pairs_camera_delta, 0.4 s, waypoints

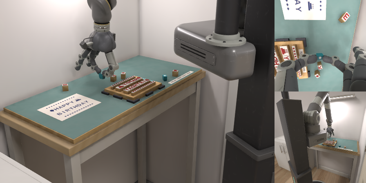R -139 -69 1346, -5 90 44, -73 -33 59, 14, tips 0 -21 158, 30 109 169, 0 17 160, -30 110 169. Base. Camera 1387, -1 -92 -39

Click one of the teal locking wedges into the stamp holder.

position x=+32 y=-11 z=-2 rotation rx=+0.1 ry=+33.5 rz=+14.1 grip=-14 thumb thumb_x=+0 thumb_y=+4 thumb_z=-2 index index_x=+0 index_y=-12 index_z=+7 middle middle_x=+0 middle_y=-7 middle_z=-4 ring ring_x=+0 ring_y=-10 ring_z=+6 | base forward=+0 left=+0 turn_left=+0.0
